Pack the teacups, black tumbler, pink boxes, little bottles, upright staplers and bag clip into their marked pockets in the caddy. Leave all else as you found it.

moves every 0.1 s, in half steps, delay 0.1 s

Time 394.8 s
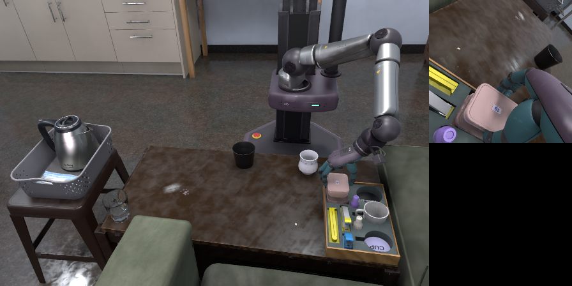C536 R585706468500600500402500521062t515507625i524585626m506585626r490543556l478541551e636620544

hold
Rt500517499
Rt500516499i499493500m500491499
Rt500514499i499494500m500492499
R496500502t500513499i499495500m500493499
Ri500495500
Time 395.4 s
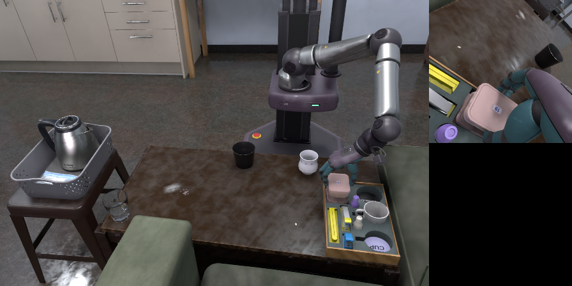C536 R585706468501600500402501521062t515507624i524585625m506584625r490543556l478541551e635620543

Rt500512500
R498498502m500494499
Ri500496500
Rt500513499i500495500m500493499
Rt500515499i500494500m500492499
R500502502t500517499i499493500m500491499
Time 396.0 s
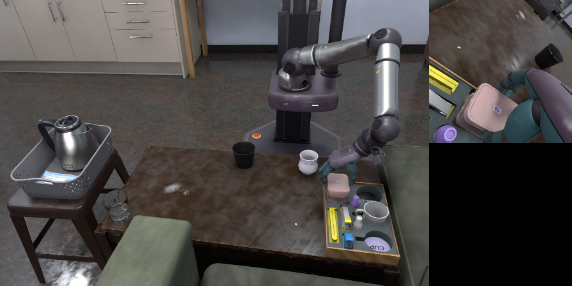C536 R585706468501600500402501521063t515507624i524585625m506585625r490543556l478541551e635620543

R500508502502500498500t501516499
R500514504t501515499i499494500m500492499
R500514502t501514499i500494500
R500510502502500500500t500507500i500497500m500496499
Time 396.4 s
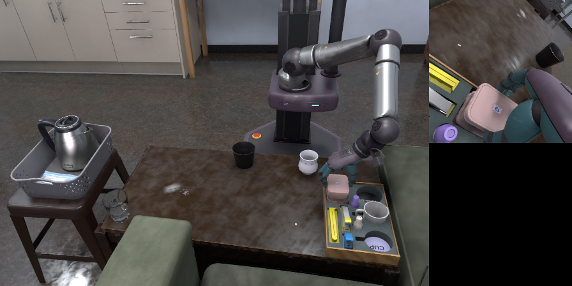C536 R585708468502600501402501521062t515507624i524585625m506585626r490543556l478541551e635621543

R498506502t499500500i500499500m500499500
R498502502t500498500i500502500m500502500
Rt500496500i500505500m500504500
Rt500494500i500508500m500508500r500499502l500499501
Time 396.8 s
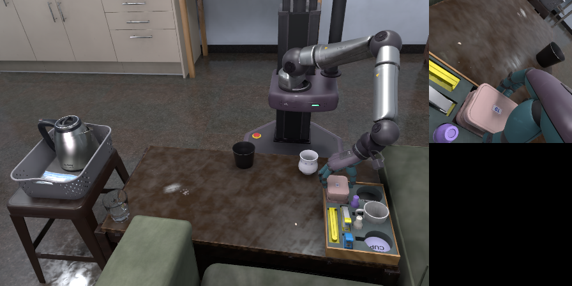C536 R585709468501600502402501521066t514505624i524586625m507586625r490543556l478541551e635621542

Rr500500504l501498505
Rt501498500i500503500r500499504l501498505
Rm500501500r500497504l501498504
R498486502r500497504l500500504
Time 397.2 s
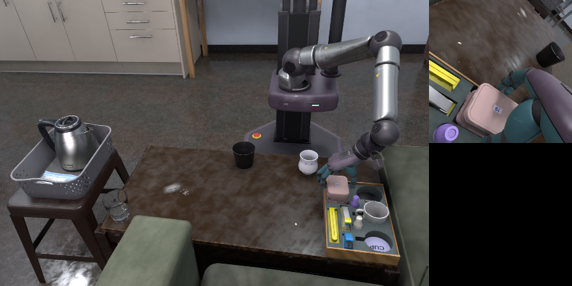C536 R585709468501600502402501521078t515500624i524593625m507593625r490542560l479539555e635621542

R498464506500498500500r500499504
R490444525498490500500t500499500i500501500m500501500r500501503l500500503
R480432555498478500500r500500502
R470434586498468500500r500500502e513420595
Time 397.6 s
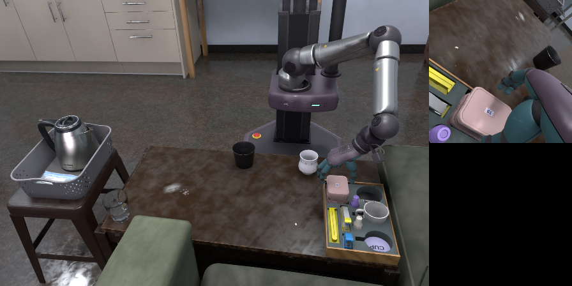C536 R583702472501600501401501515079t515500624i524593626m507593625r490540565l478539559e635615548

R462442607498460500500
R457454619500456502500
R455466625500454502500
R455478627500454502500
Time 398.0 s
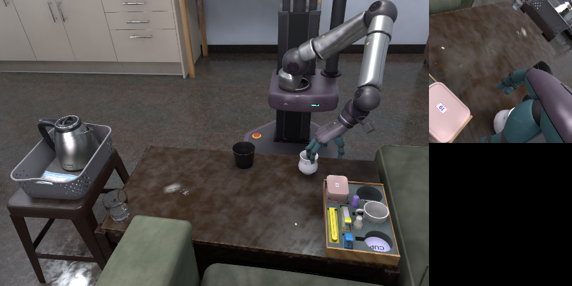C536 R576693491501600501401501490079t515500624i524594626m507594625r490540566l478539560e635599568

R453490627498454502500
R460504611500462502500
R470518584500476502500
R482522551500488502500
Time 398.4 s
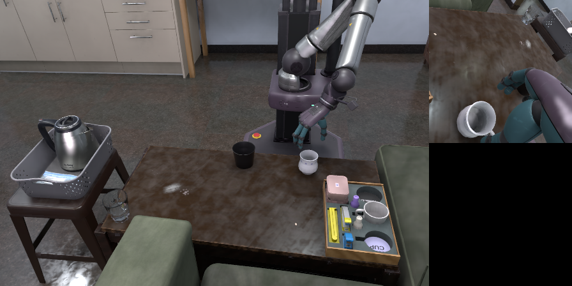C536 R570692510500600500405500468079t515500624i524594626m507594625r490540566l478539560e630589582

R490514523
hold
R498500502
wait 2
R503518484
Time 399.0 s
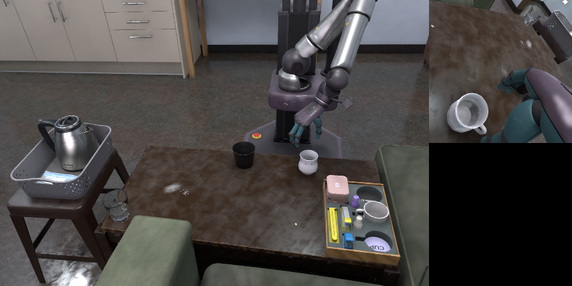C536 R568694514500600500407500465079t515500624i524594626m507594625r490540566l478539560e629588586

R508538469500500498500
R510562467
R506572478t500507500i500495500m500494500
R503570490t500513500i500488500m500488500
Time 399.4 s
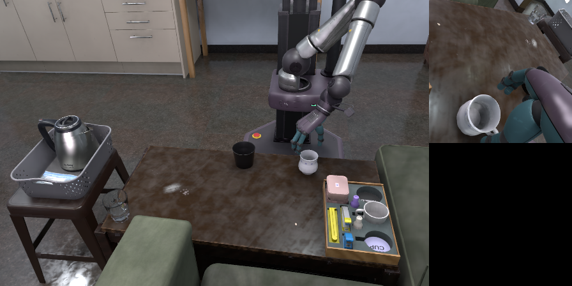C536 R569702509500600500406500465079t515500624i524594626m507594625r490540566l478539560e631591578

R500556498m500488500
R500534500t500501500i499500500m500499500
Rt500505500i499500500m500499499r500500499l501501499
R500504500500500500500t501513499i499496500m500496499r500500497l501501498
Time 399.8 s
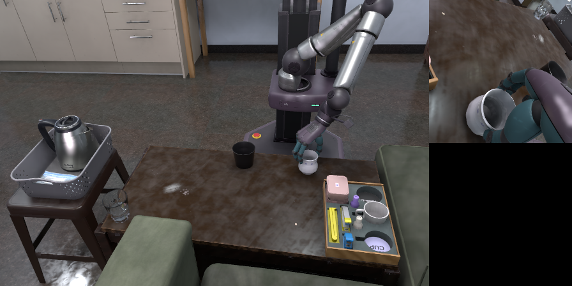C536 R570711509500600500407500464061t515509624i524585626m507584626r490540566l478539560e634597570

Rt501522497i500488499m499489498l501500497
Rr500500497l501500497
R498498502t501520497i500488499m500488498r500500497
Rr500500497l500500498
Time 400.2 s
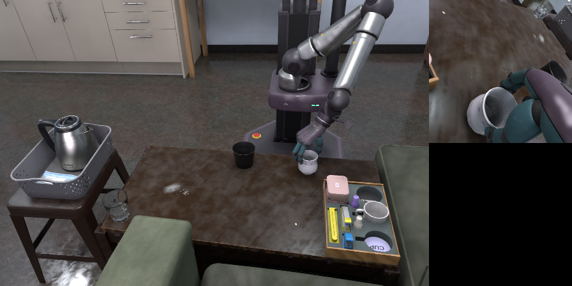C536 R570711509500600500407500465054t515514624i524583625m506582625r490540563l479539556e635598569

R498494502r500500497l500500498
R500472498500498500500i499489499r500500497l500500498
R502446494500494500500
R508420477500484500500r500501497l500501498
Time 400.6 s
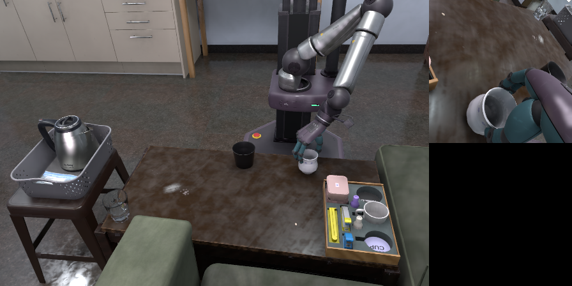C536 R570707508500600500407500463054t515513624i524583625m507582625r490540559l479539554e633595572

R513406457500472500500
R523404434500462500500
R528412416500456500500m500490498r500501499l500501499
R531426402500456500500
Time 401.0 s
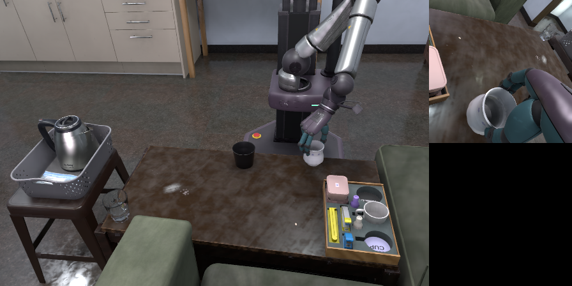C536 R573693500500600501414500448054t515513624i524583625m507582625r490541557l479540552e627588578

R534438396500456500500
R536448392498456500500r499501499l500501499
R538454389498456500500
R538462387498456500500
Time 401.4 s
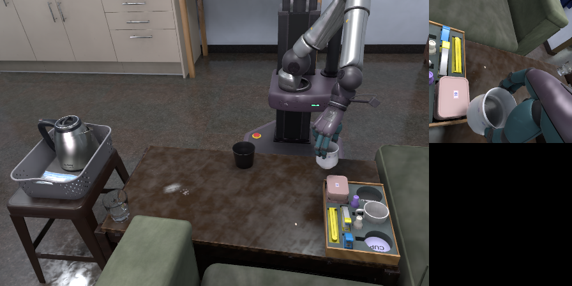C536 R580682479500600501434500425054t515513624i524583625m507582625r490542556l478542551e615580572

R539468385498456500500
R539476383498456500500
R541482383498454500500
R541490383498456498500
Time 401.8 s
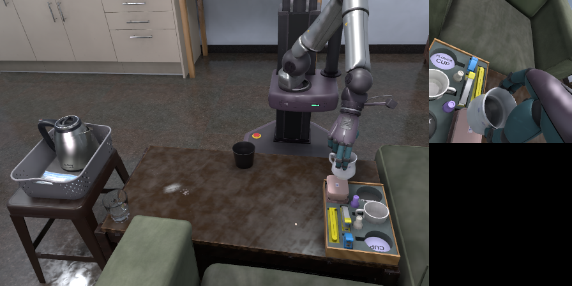C536 R587678458499600501457500410054t515513624i524583625m507582625r490542556l478542551e607581559

R541498383498456498500
R539508383498456498500
R539522385498456500500
R538538389498456498500
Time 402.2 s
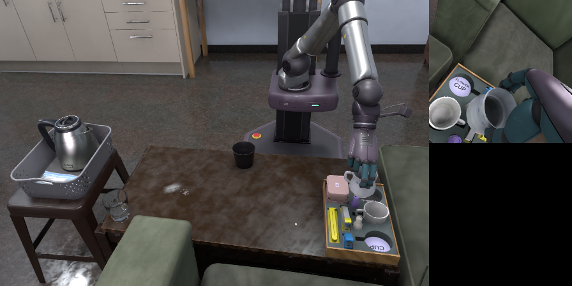C536 R594679437499600501482500402054t515513624i524583625m507582625r490542556l478542551e598586543

R536554396498456498500
R530574414498456498500
R523588434498460498500
R515586459498472498500
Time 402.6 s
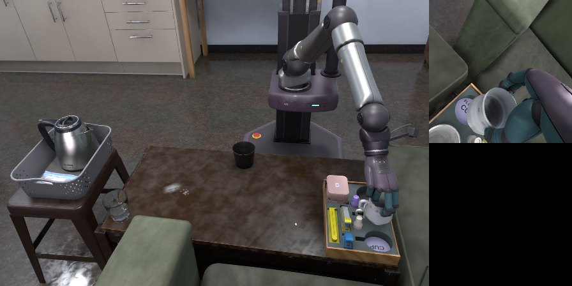C536 R599688422498600500506500400054t515513624i524583625m507582625r490542556l478542551e591595530

R508572479498484498500
R504544494
hold
R500504502500500500500
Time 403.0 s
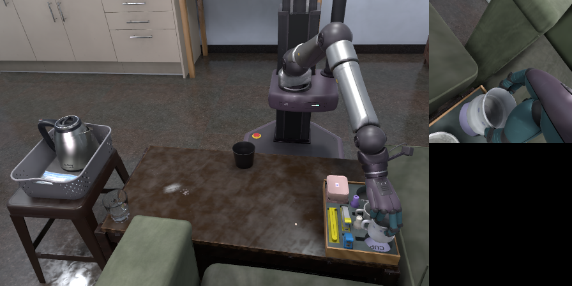C536 R601700418499600499516500401054t515513624i524583625m507582625r490542556l478542551e585604521

Rt502519497i498490499r500501500
hold
hold
hold
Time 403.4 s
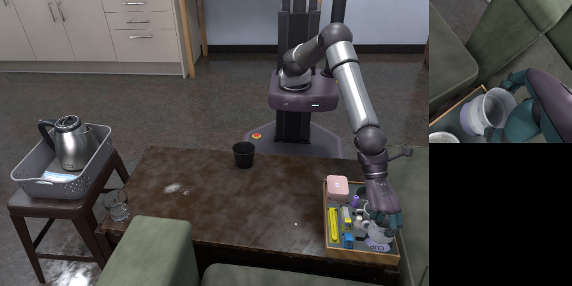C536 R601700418499600500516500401054t516513624i523583625m507582625r490543556l478542551e585604521

R500512502
R502528500502500500500t501521497i499489499
R502540500
R500542500
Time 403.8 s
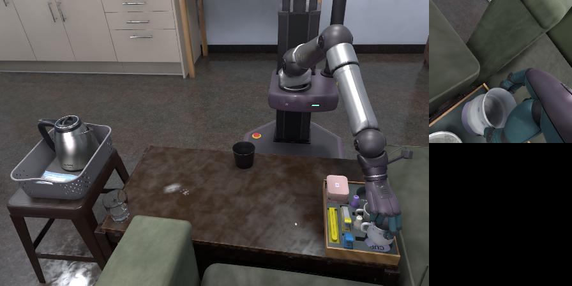C536 R601703418499600500516501401054t516513624i523583625m507582625r490543556l478542551e585605521

R500532502
R498524502t501515498i499492500m500492499
R500512502t500505500i500497500m500497500
R498506502t500499500i500501500m500501500
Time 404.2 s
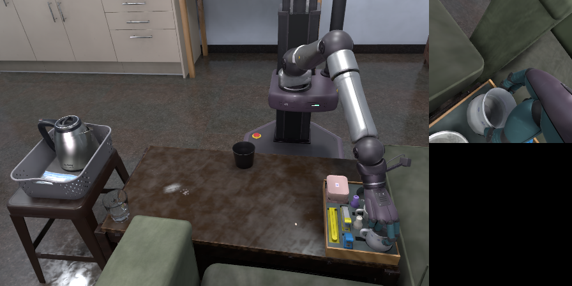C536 R601709418499600501516501401055t516513624i523583626m507582625r490543556l478542551e585609518

Rt500497500i500503500m500503500
Rt500496500i500505500m500505500
R500498502t500489500i500511500m500511500r500498503l501498504
Rt499491500i500506500m500507500r500498506l500499503
